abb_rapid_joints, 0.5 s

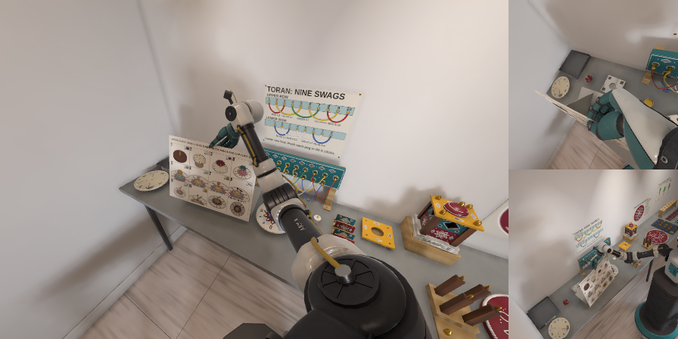R joints 53 35 84 47 -97 82, 619 -385 395, 37 76 -53, 57 -64 -52, 0, tips 14 43 123, 22 56 122, 4 56 119, -12 76 122, -28 78 109. Torso joints 417. Base. Head -45 35. Camera 58 -68 717, 58 -58 -58, -71 -71 0
MoveAbsJ [53.1,34.7,84.2,47.2,-97.5,81.6], vmax, fine, tool0;
g_MoveTo 0.0;
Set_thumb [14.3,42.8,123.3];
Set_index [22.5,56.2,122.2];
Set_middle [4.5,56.5,118.8];
Set_ring [-12.2,76.4,121.7];
Set_little [-27.6,78.3,108.9];
Set_torso [417.5];
Set_base [0.0,0.0,0.0];
Set_head [-44.9,35.0];

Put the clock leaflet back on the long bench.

MoveAbsJ [57.3,19.2,68.4,21.4,-90.4,80.9], vmax, fine, tool0;
Set_thumb [15.9,57.9,117.0];
Set_index [21.6,50.2,119.5];
Set_middle [4.8,51.2,116.1];
Set_ring [-12.2,76.6,121.6];
